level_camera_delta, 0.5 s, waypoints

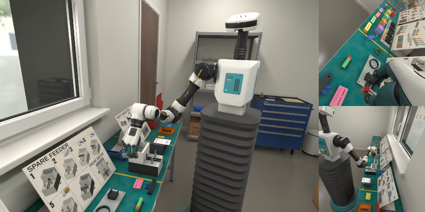R -105 479 778, -1 99 13, -29 13 -95, 7, tips 15 34 124, 24 55 126, 6 56 125, -10 43 56, -22 42 51. Base. Camera 1424, 1 27 96, 100 -4 0

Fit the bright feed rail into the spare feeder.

R499498502500500500493t502517494i498492497m499493496r500500500l500500500 B509519472
